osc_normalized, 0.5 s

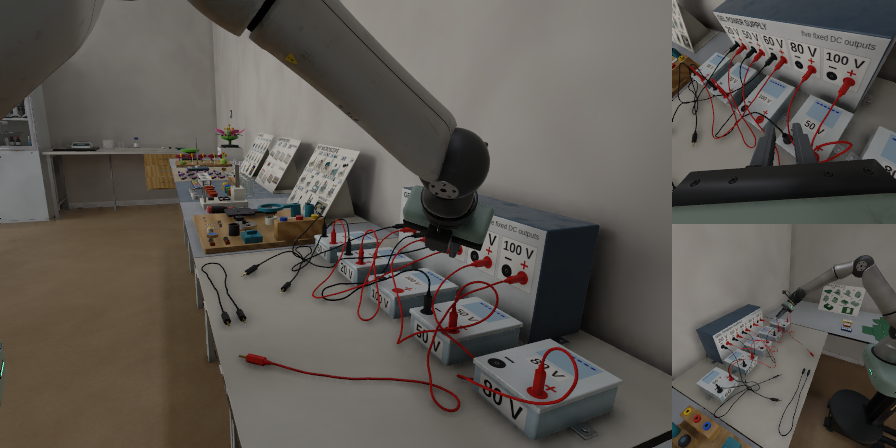R 723 -103 186, 58 49 -65, 50 -85 -18, 22. Base. Camera 236 -508 375, 55 80 -25, 83 -56 3

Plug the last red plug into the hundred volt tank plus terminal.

[-0.367, 0.131, -0.073, -0.039, -0.064, 0.560, 0.61, 0.000, 0.000, 0.000]
